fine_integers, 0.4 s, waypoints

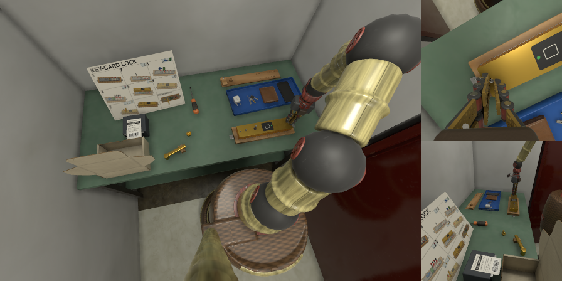R 437 -325 74, 0 0 -100, 40 92 0, 8. Base. Camera 34 177 939, 38 -6 -92, -17 -99 0
43680,-32480,7357,6403,30756,-4,772,0,0,0

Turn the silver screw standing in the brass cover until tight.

43704,-32501,7371,6376,30775,11,2218,-35,-6,10
